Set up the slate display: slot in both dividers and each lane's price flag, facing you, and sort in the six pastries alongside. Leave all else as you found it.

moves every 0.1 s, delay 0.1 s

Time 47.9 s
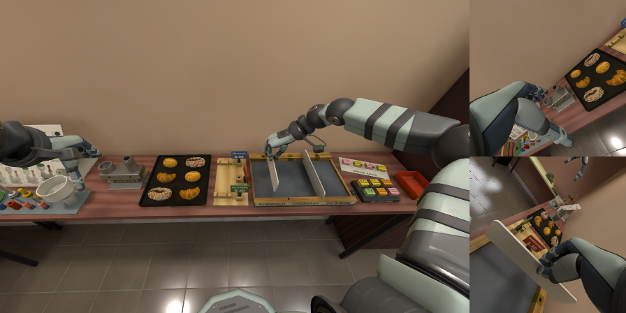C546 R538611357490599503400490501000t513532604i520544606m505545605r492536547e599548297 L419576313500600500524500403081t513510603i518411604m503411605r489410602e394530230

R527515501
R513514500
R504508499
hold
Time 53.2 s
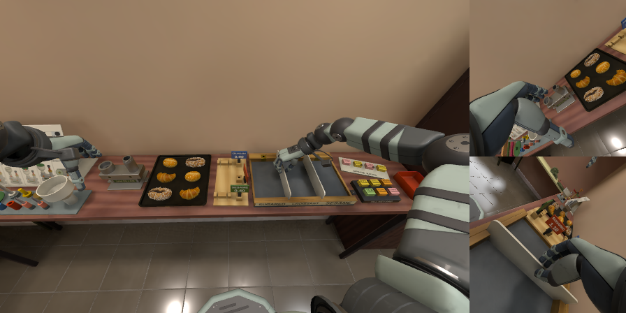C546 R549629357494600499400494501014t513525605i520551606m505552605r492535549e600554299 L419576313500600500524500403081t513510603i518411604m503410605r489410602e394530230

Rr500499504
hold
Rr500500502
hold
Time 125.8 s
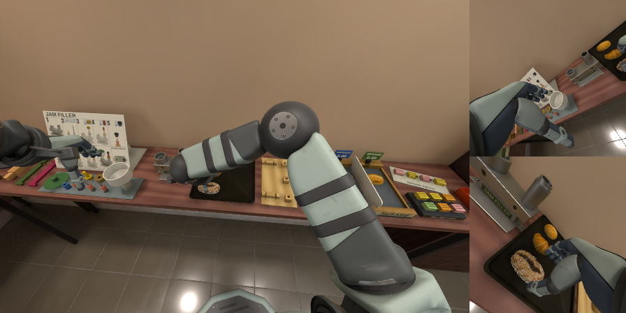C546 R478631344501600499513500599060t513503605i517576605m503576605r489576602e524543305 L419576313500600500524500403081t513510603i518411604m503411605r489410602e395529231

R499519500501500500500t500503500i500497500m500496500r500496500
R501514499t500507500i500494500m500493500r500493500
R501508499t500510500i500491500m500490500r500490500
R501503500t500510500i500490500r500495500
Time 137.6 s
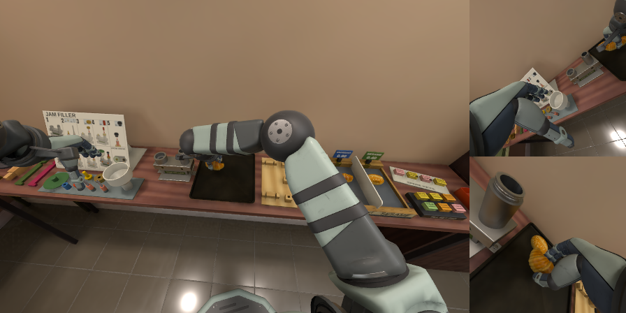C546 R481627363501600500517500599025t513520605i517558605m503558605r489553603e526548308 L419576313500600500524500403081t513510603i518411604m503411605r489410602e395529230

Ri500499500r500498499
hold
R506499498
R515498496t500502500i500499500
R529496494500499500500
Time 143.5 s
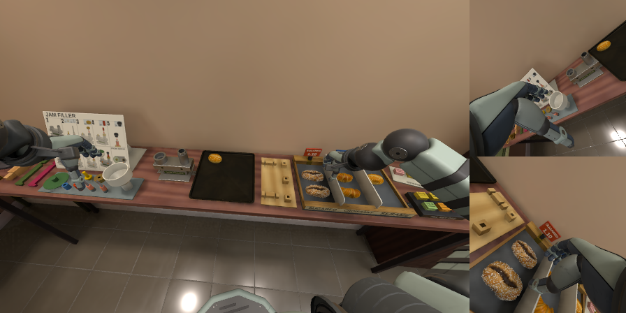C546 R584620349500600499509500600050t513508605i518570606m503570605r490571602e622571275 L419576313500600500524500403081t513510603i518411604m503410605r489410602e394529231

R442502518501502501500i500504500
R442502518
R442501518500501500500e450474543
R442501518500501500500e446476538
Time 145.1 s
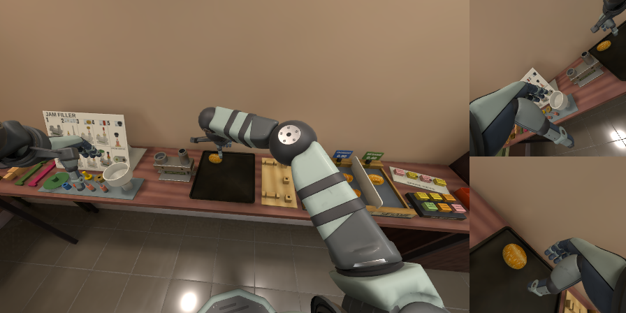C546 R488624380501600498518502598057t513504605i518574606m503574605r490575602e530558313 L419576313500600500524500403081t513510603i518411604m503410605r489410602e395529230

hold
hold
hold
hold
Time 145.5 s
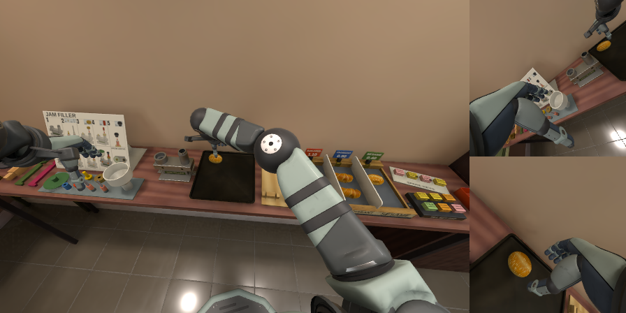C546 R485624381501600499518501598057t513504605i518574606m503574605r490575602e524560311 L419576313500600500524500403081t513510603i518411604m503411605r489410602e395529230

hold
R502499498
R503499498
hold
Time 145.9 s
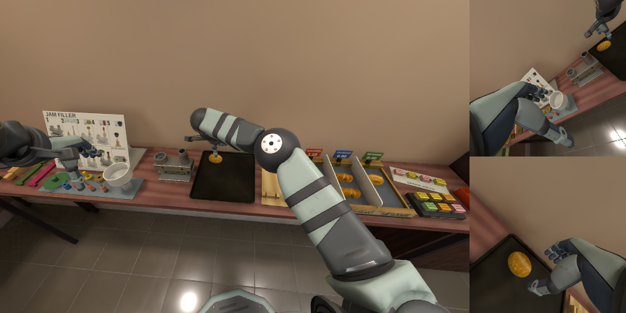C546 R485624381501600499518501598057t513504605i518574606m503574605r490575602e525560311 L419576313500600500524500403081t513510603i518411604m503410605r489410602e395529230

hold
hold
R497506501
R493513503500499501500
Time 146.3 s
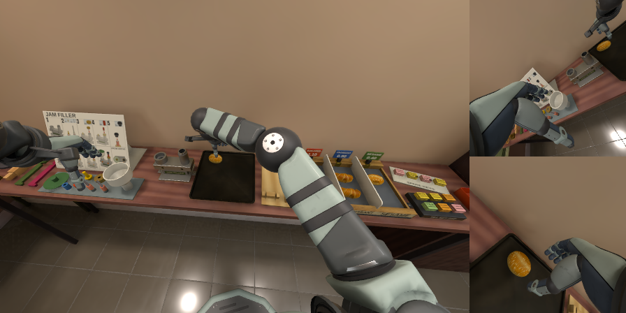C546 R485624381501600499519501598057t513504605i518574606m503574605r490575602e525560311 L419576313500600500524500403081t513510603i518411604m503411605r489410602e395529230

R489520504
R488524505500498500500
R491524503
R497521501t500501500i500499500m500498500r500498500
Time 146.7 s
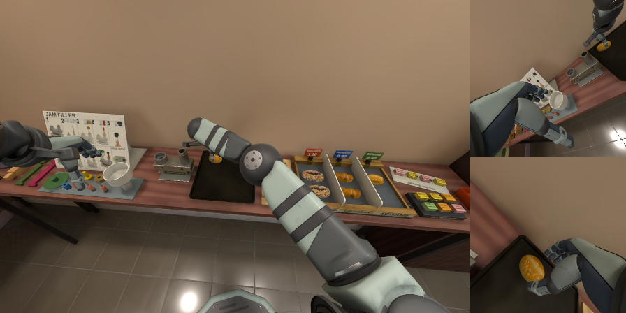C546 R480634384500600499516501599057t513504605i518574606m503574605r490575602e517569309 L419576313500600500524500403081t513510603i518411604m503411605r489410602e395529230

R501516499t500504500i500496500m500495500r500495500
R502512498t500508500i500492500m500492500r500491500
Rt500510500i500490500m500490500r500490500
Rt500510500i500494500m500495500r500495500
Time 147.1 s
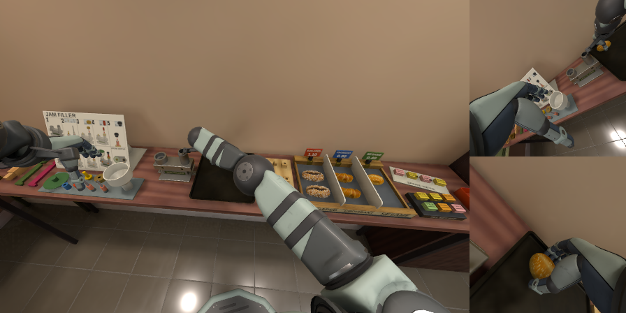C546 R479640384500600499516501599046t513509605i518569606m503568605r490568602e514575307 L419576313500600500524500403081t513510603i518411604m503411605r489410602e395529230

R502499498t500503500i500495500m500495500r500495500
Rt500503500i500496500
Rt500502499i500497499m500498499r500496500
Rt500503499i500498499m500498499r500494500
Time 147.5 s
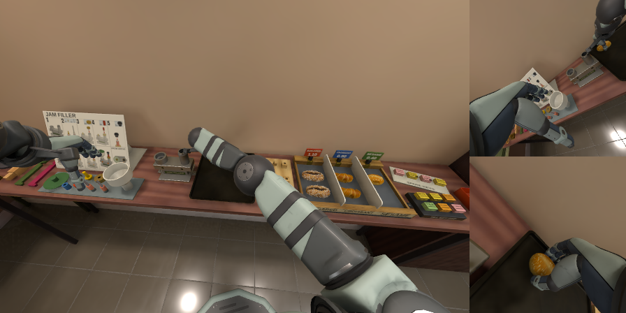C546 R479641384500600499516501599036t513514605i518563606m503563606r490562602e514576308 L419576313500600500524500403081t513510603i518411604m503410605r489410602e395529230

Rt500503500i500498500
R502498498t500503500
R502494498m500499500
R503487498m500498500r500498500
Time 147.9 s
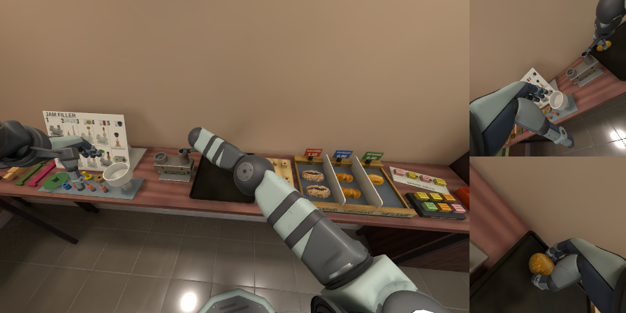C546 R479640384500600499516501599033t513516605i518561605m503562605r490557602e514575308 L419576313500600500524500403081t513510603i518411604m503411605r489410602e395529230

R506479498t500503499i500498499
R508475497
R509475497i500498500
R508480498
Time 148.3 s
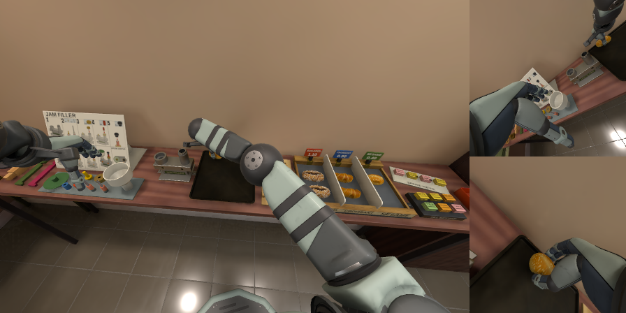C546 R481631384500600499516501599030t513517604i518560605m503560605r490556602e518569309 L419576313500600500524500403081t513510603i518411604m503411605r489410602e395529230

R505488498
Rr500499500
hold
Rt500501500
hold
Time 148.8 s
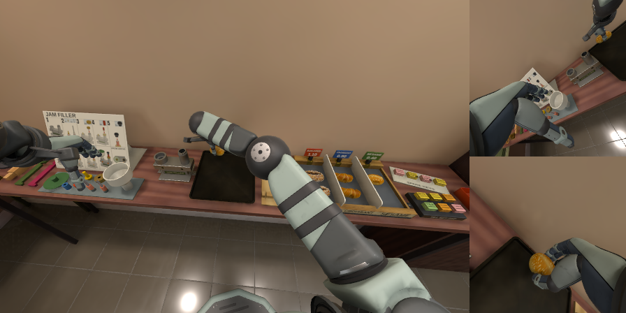C546 R482627384500600499516501599030t513517604i518560605m503560605r490555602e520564310 L419576313500600500524500403081t513510603i518411604m503411605r489410602e395529230

hold
R511499496e516496506
R523498491t500501500e534491514
R538496486e556485515
R550494482500499501500e566483513
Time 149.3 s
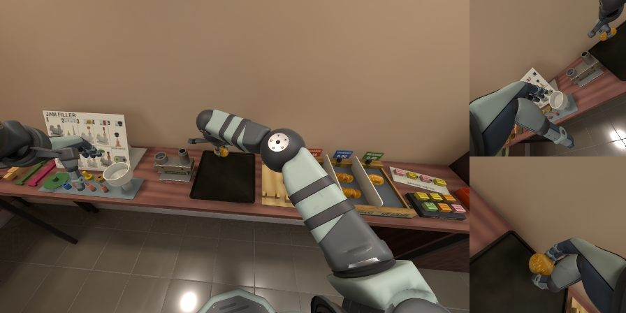C546 R488627381501600499516501599030t513517604i518559605m503560605r490555602e528562313 L419576313500600500524500403081t513510603i518411604m503411605r489410602e395529230

R557493479
R558494477500499500500
R558495477500499500500
R559495477499498500500
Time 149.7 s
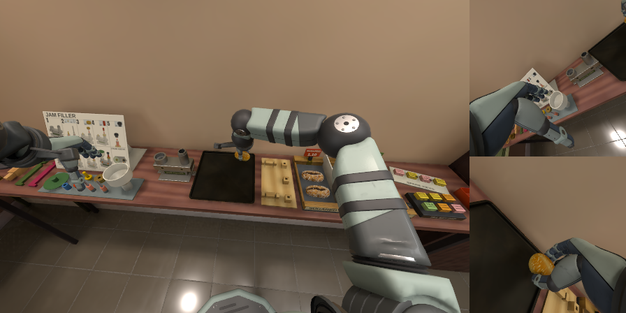C546 R512625373500600500515500599030t513517604i518559605m503560605r490555602e557555316 L419576313500600500524500403081t513510603i518411604m503411605r489410602e394530230

R559495477e562499483
R560494478500499500500e560503478
R559494479e558505473
R559494478500499500500e556508468
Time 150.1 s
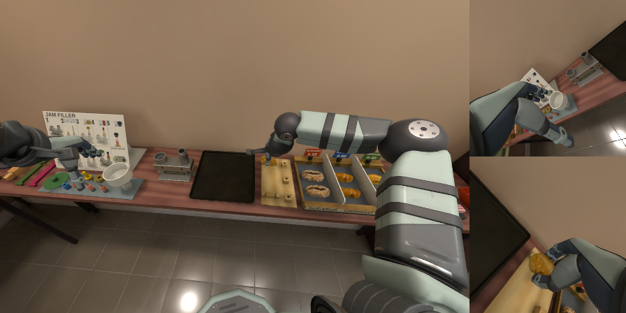C546 R538622365500600500513500599030t513517604i518559605m503560605r490555602e584553309 L419576313500600500524500403081t513510603i518411604m503410605r489410602e394529230

R559495479e554514463
R560496480
R561497481499499499500
R561498482
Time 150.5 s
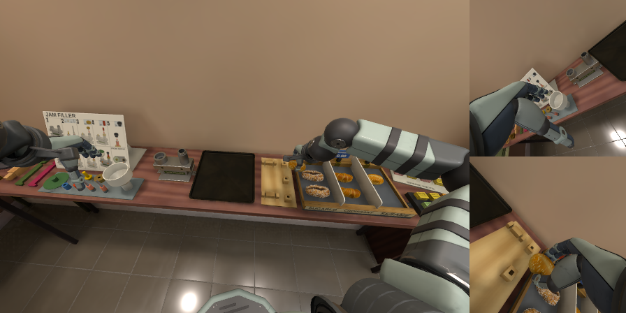C546 R563621356499600501511500599030t513517604i518559605m503560605r490555602e608559294 L419576313500600500524500403081t513510603i518411604m503411605r489410602e394530230

R561499483500499500500
R561499484
R562500483
R561500483500499499500
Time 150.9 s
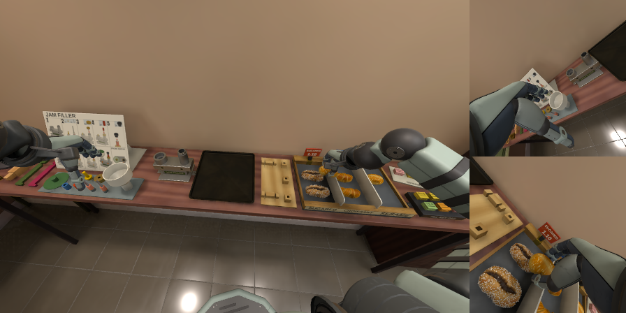C546 R593621349499600501510500600030t513517604i518559605m503560605r490555602e624576269 L419576313500600500524500403081t513510603i518411604m503411605r489410602e394530231

R561499484
R561499483499499499500e504519474
R561500483499499499500e503508476
R559500483500499499500e503500478
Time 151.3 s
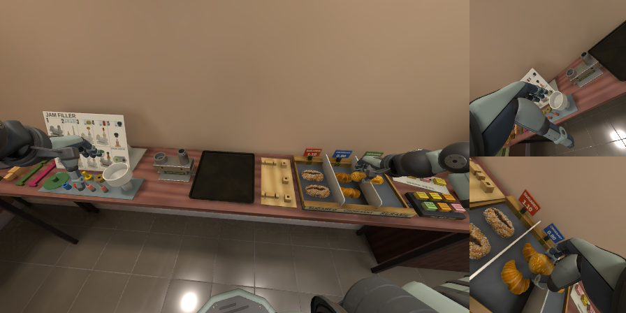C546 R616621343498600500508500600030t513517604i518559605m503560605r490555602e626585259 L419576313500600500524500403081t513510603i518411604m503410605r489410602e394530231

R554503484500499499500
R546509487
R529519492
R513529495
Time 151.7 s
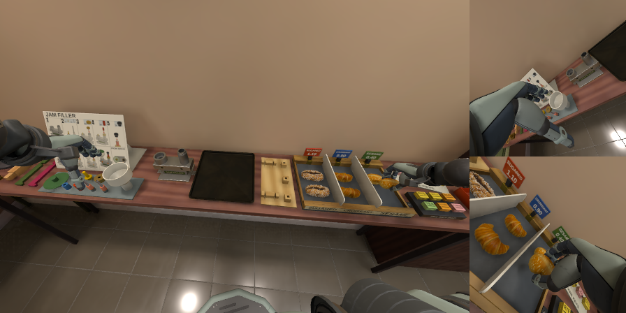C546 R637624338498600501507500600030t513517604i518559605m503560605r490555602e627585252 L419575313500600500524500403081t513510603i518411604m503410605r489410602e394529231

R503530498
R500526499
R499520499e499507498
R499514499t500501500i500501500e499506499
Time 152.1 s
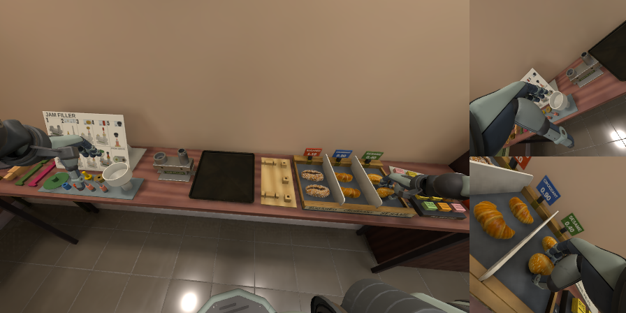C546 R639636338499600500507500600030t513517604i518559605m503560605r490555602e627587249 L419575313500600500524500403081t513510603i518411604m503411605r489410602e394529231

Rt500498500i500503500m500503500r500504500e499504500
R499501499t499493500i500509500m500508500r500510500
R499499499t499490500i500511500m500511500r500515500
Ri500509500m500509500r500511500
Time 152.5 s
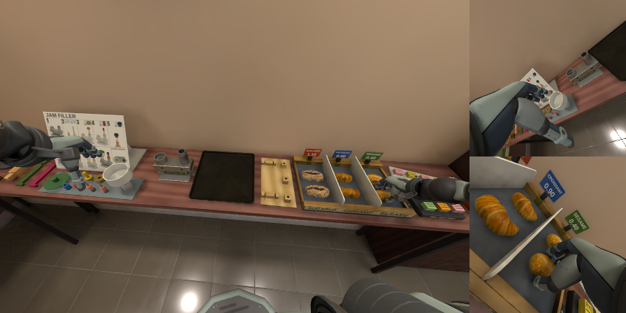C546 R639640338499600501507499600040t513513604i518565606m503565605r489562602e627590249 L419576313500600500524500403081t513510603i518411604m503410605r489410602e394530231

Rt500495500r500509500
Ri500502500
hold
hold
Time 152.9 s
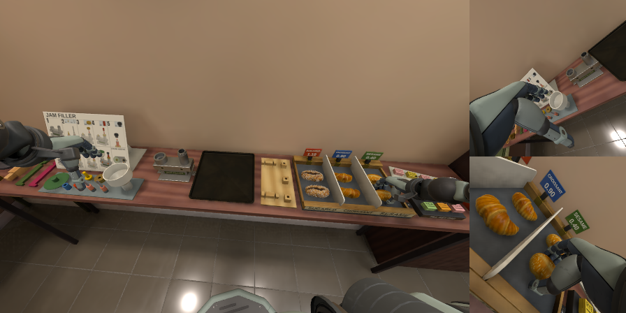C546 R639640338499600501507499600053t512506604i518572606m503572605r489573603e627590248 L419576313500600500524500403081t513510603i518411604m503410605r489410602e394530231

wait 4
R498498500
hold
hold
hold
R499490499
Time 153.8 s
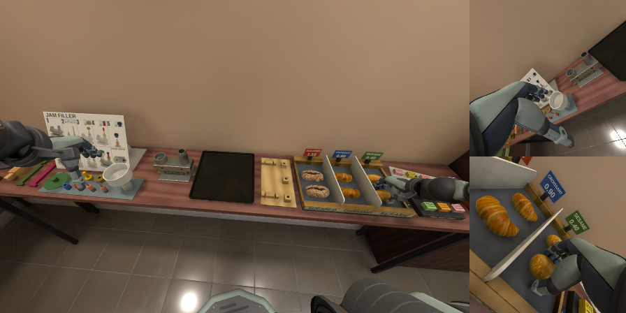C546 R639639338499600501507500600053t512506604i518572606m503572605r489573603e627590249 L419576313500600500524500403081t513510603i518411604m503411605r489410602e394530231

R499480499
R499470499
R499462497t500499500i500502500m500502500r500501500
R495457489t500495500i500505500m500505500r500505500e502488501
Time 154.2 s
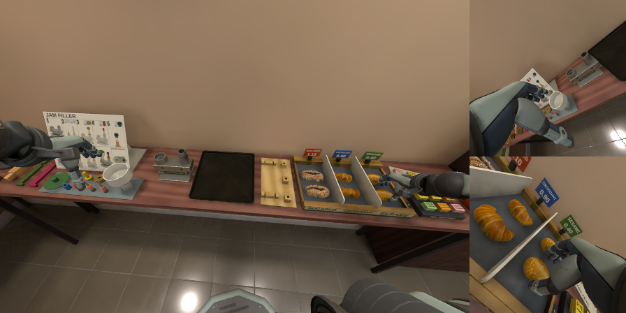C546 R639632338499600501507499600053t512506604i518572606m503572605r489573603e627588250 L419576313500600500524500403081t513510603i518411604m503410605r489410602e394530231

R489457478t500492500i500508500m500508500r500508500e502488490
R483462466e501489476
R480467459e500483465
R478469455e498476458
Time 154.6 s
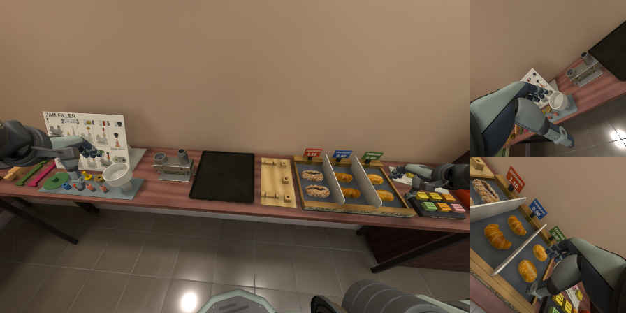C546 R635615329499600501507499600067t512500604i518580606m503579605r489580603e627584245 L419576313500600500524500403081t513510603i518411604m503411605r489410602e394530231

R478470454e494474455
R479471456e491477457
R480473459e487476459
R485479468e486477466
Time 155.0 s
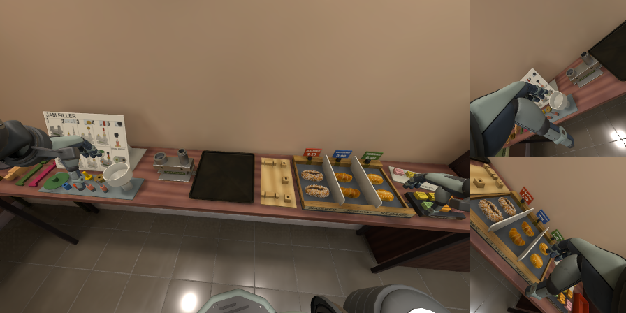C546 R625601308500600500507500600070t512498604i518580606m503580605r489581603e624571222 L419576313500600500524500403081t513510603i518411604m503411605r489410602e394530231

R490486478e488482476
R495493489
hold
hold
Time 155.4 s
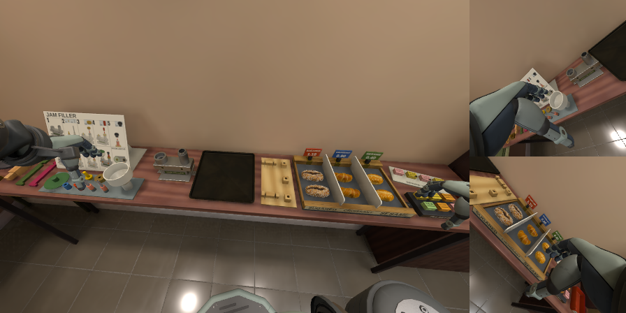C546 R622596300500600500507500600070t512498604i518580606m503580605r489581603e621567216 L419576314500600500524500403081t513510603i518411604m503410605r489410602e394530232

hold
hold
R499499499
hold
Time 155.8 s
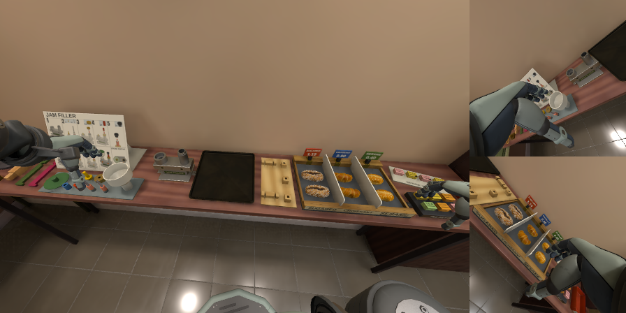C546 R622596300499600500507500600070t512498604i518580606m503580605r489581603e621567216 L419576313500600500524500403081t513510603i518411604m503410605r489410602e394530231

hold
hold
hold
hold
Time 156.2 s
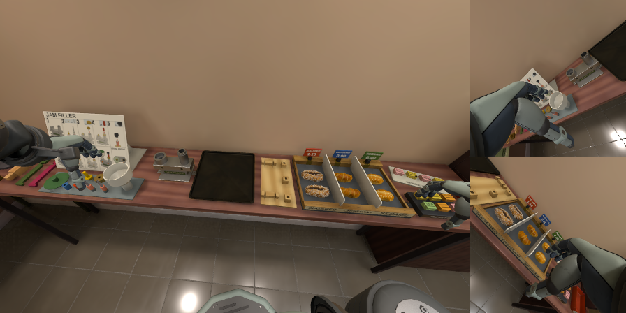C546 R622596300499600500507500600070t512498604i518580606m503580605r489581603e621567216 L419576313500600500524500403081t513510603i518411604m503411605r489410602e394530231

hold
hold
hold
hold
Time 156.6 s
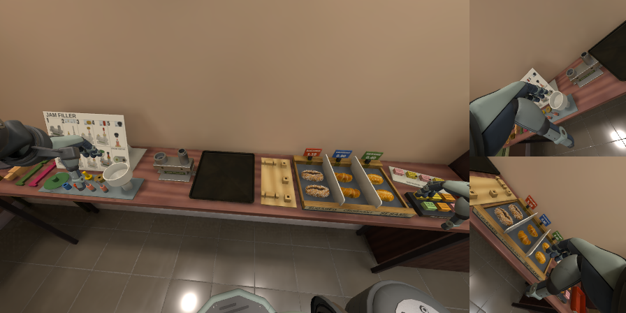C546 R622596300499600500507500600070t512498604i518580606m503580605r489581603e621567216 L419576313500600500524500403081t513510603i518411604m503411605r489410602e394530231

done
